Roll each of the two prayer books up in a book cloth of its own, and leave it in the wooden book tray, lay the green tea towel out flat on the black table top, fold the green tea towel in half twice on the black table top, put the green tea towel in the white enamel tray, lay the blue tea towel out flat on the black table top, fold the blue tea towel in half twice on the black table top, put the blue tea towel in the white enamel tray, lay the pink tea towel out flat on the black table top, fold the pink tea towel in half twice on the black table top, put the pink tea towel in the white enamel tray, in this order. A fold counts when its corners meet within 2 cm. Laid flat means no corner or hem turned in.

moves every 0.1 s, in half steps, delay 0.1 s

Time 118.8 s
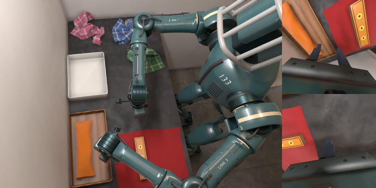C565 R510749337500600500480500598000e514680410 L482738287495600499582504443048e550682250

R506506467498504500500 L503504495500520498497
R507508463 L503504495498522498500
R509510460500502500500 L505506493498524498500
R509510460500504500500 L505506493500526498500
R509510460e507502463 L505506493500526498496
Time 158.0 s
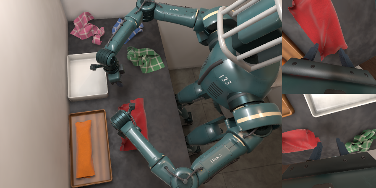C565 R489735377522597503485500599046e518679439 L506747315520598503586484451067e545685257

R503482534499500508500 L513494520493468509500
R503482536499500508500 L513494520495468509503
R501482534499500508500 L513494520495470509500
R502484532499500506503 L513494518495470509500
R502486530499500506500 L513496518497472506500
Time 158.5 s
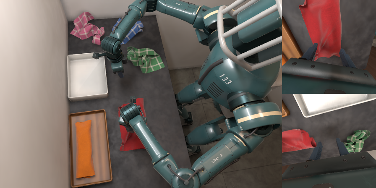C565 R490730387514599502485500599046e522677449 L510746320511599502597490479073e546684257

R502486528499500506500 L512496516499474506504
R502486526499500506500 L510496515499476506500
R501488524499500506500 L508496513497478506500
R501490522 L508496513499482504500
R502492518501500504500 L508498511499484504503
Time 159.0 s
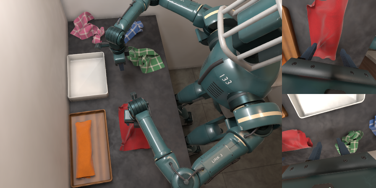C565 R490727394508600501485500599049e526676457 L513745324504600501600496502077e545684257

R502492514501500504500 L505498507499486504500
R500494512 L505498505501490504500
L503498504500496502500
hold
hold
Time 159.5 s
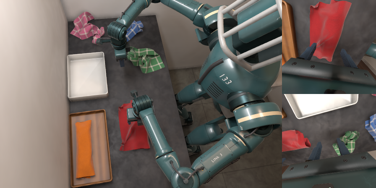C565 R490725397506600501485500599049e528675459 L514744326502600501599498511080e545684257

hold
L501506504500498500500
L501510508
L503514510
L506516511500498500500
L506520513
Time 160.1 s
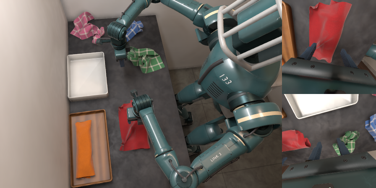C565 R490725397506600501485500599049e528675459 L514747328502600501599498513080e544685259

L504520514498498500500
L501520510
L503520508500498500500
L503522504
L500524502
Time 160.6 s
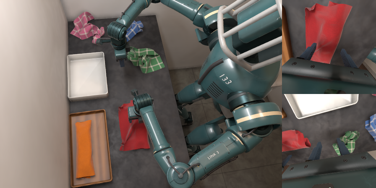C565 R490725397506600501485500599049e528675459 L515752330502600500599498514080e543688261

L500526502
L500528502
L500528500
L500528500
L500526502
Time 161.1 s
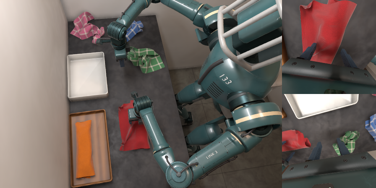C565 R490725397506600501485500599049e528675459 L515759331502600500599498514080e543692262

L500522502
L500516500
L500510500
hold
hold
